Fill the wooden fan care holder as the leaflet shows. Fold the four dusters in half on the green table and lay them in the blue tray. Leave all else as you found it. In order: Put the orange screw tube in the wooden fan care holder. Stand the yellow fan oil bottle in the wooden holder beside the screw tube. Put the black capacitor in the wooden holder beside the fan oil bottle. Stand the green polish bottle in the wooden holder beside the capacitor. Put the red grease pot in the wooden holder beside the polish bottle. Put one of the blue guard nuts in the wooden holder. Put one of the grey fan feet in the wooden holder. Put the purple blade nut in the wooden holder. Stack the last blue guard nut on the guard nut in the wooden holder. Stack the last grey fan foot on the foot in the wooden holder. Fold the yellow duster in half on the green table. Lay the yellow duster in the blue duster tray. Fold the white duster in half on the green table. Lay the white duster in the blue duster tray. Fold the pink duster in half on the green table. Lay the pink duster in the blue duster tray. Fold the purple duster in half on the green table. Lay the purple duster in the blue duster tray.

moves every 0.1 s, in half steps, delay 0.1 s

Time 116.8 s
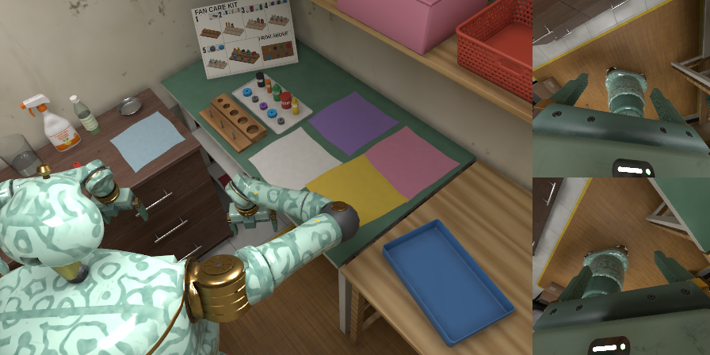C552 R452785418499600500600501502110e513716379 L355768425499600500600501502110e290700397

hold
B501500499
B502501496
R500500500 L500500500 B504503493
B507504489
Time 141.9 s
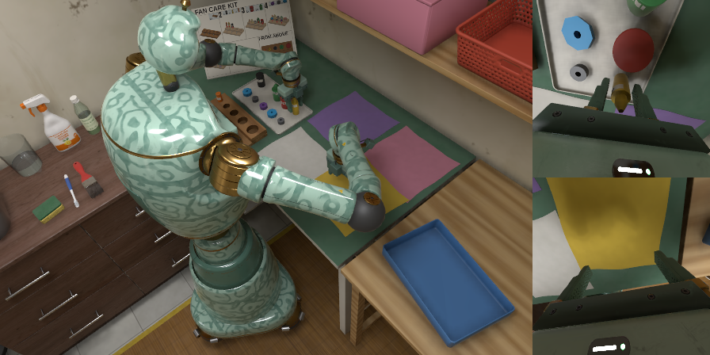C552 R523785457499600500560501420110e527716385 L485804569500600500580500560038e417725564

L500498500500500500497
L498498500
L498498500500500500497
hold
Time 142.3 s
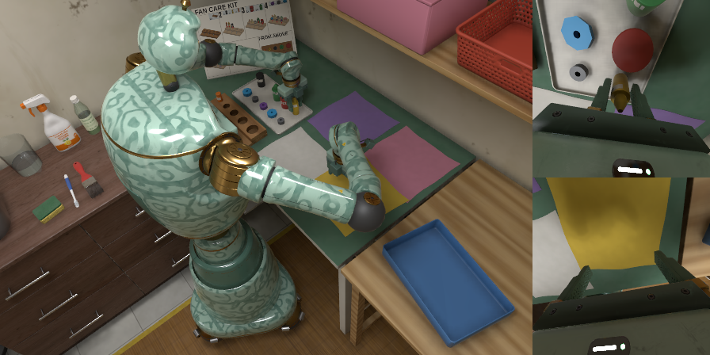C552 R523785457499600500560501420110e527716385 L485804569500600500580500560032e418725564

L500500500500500500497
hold
L500500500500500500497
hold
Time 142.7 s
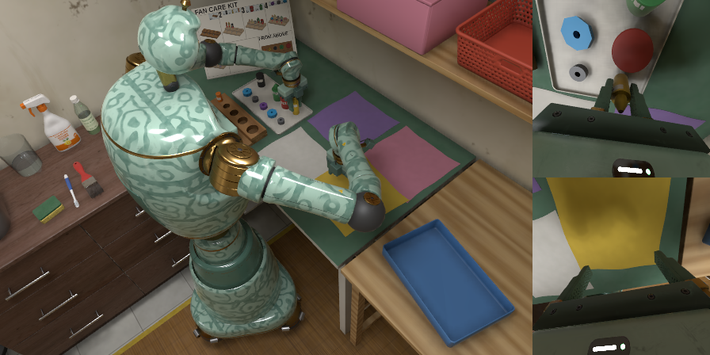C552 R523785457499600500560501420110e527716385 L485805569500600500580500560028e418725564

L498498500500500500497
hold
hold
L500498498500500500497
hold
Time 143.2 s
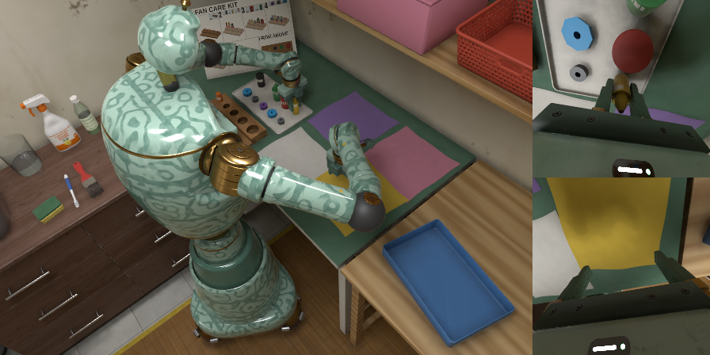C552 R523785457499600500560501420110e527716385 L485804569500600500580500560027e418725564

L500500500
hold
L500496500
L500482500
L498462500
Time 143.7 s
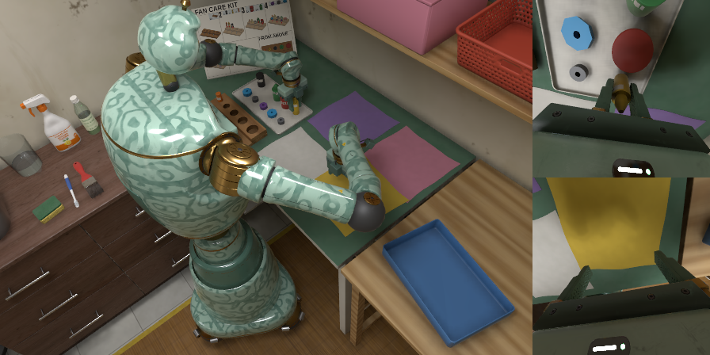C552 R523785457499600500560501420110e527716385 L485804569500600500580500560027e418725564

L498442500
L496434499
L484440502
L467456505500498500500
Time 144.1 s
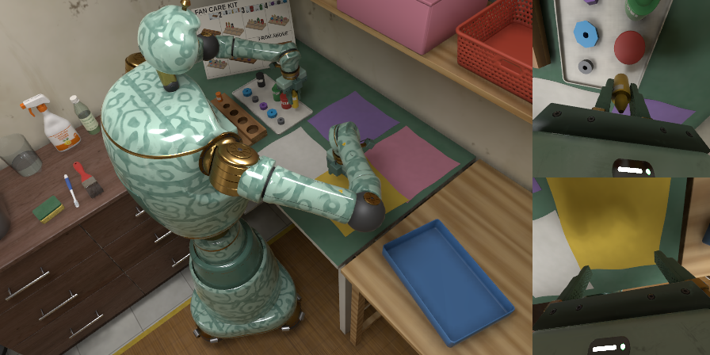C552 R523785457499600500560501420110e527716385 L485793569500600500580500560027e416719567

L448476508
L432490510500500500500
L424498511
L426500511
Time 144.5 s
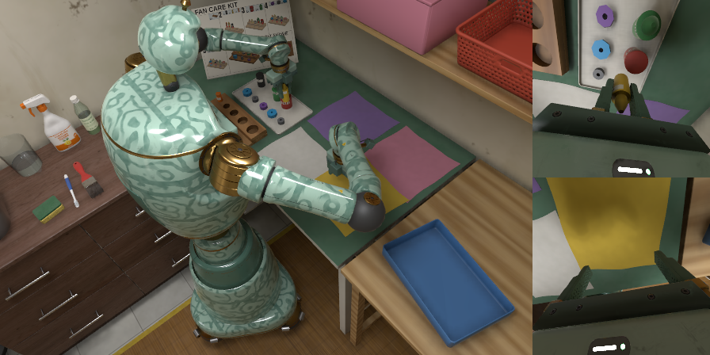C552 R523785457499600500560501420110e527716385 L475787571501600501579499561027e404716573

L426500511
L424500511
L424500511
L424500511
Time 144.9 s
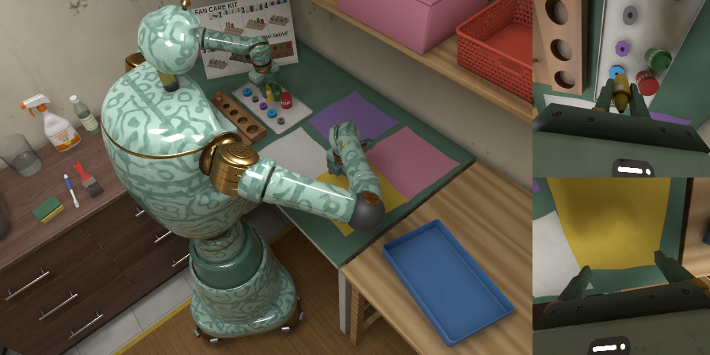C552 R523785457499600500560501420110e527716385 L458787573501600500580499561027e389714577

L424500511
L426498511
L426498511
L424500511
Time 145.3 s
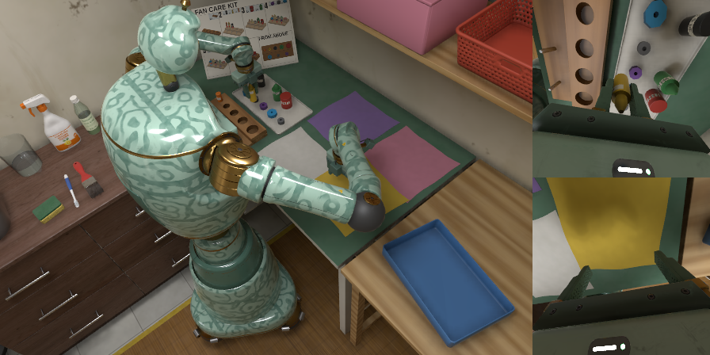C552 R523785457499600500560501420110e527716385 L440787576501600500580499561027e369709577

L424500511
L424500511
L428500511
L432504510
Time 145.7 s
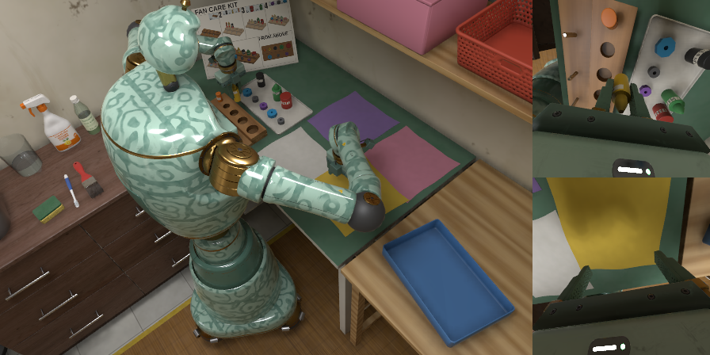C552 R523785457499600500560501420110e527716385 L424788578501600500579499561027e355704574

L448516508
L465528505
L484532502
L496528501
